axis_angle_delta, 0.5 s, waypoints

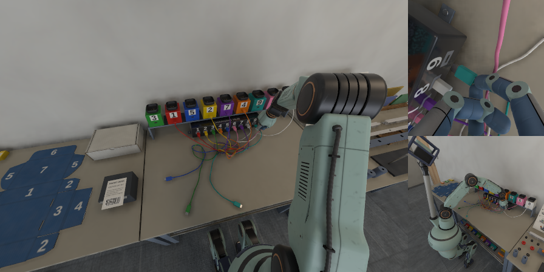R 551 -271 58, 31 -2 -95, -95 -1 -31, 12, tips 0 28 102, 7 3 145, -6 3 145. Base. Camera 60 191 644, 64 -16 -75, -24 -97 0

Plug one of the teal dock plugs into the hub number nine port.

position: 0.0 0.0 -0.2; rotation: -0.23 -0.97 -0.10 0.1; gripper: 0.0; thumb: 0.0 0.0 0.0; index: -0.7 0.0 -0.3; middle: 0.8 -0.1 -0.4
base: 0.0 0.0 0.0
